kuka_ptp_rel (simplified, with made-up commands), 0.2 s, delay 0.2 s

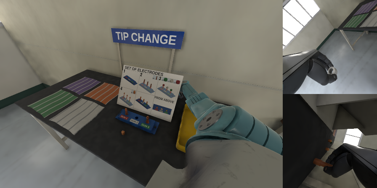R joints 29 54 18 30 110 -47 -152, 489 -765 52, 60 -62 -50, 75 66 8, 10, tips 15 34 124, 20 58 125, 3 59 125. L joints 45 72 -13 118 65 -90 36, 470 402 253, 0 0 -100, -99 -11 0, 22, tips 15 -28 124, 21 -65 125, 4 -64 125. Torso joints 296. Base. Head -49 37. Camera 130 -65 545, 52 -60 -61, -75 -66 0

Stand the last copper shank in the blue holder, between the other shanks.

R: PTP_REL {A1 -2.19, A2 0.71, A3 0.25, A4 3.38, A5 -0.34, A6 0.80, A7 3.18}
R: GRIP(0.0)
L: GRIP(6.0)
L: SET_thumb({thumb_x 1.0, thumb_y -0.6, thumb_z 0.1})
L: SET_middle({middle_x -0.4, middle_y -0.3, middle_z 1.1})
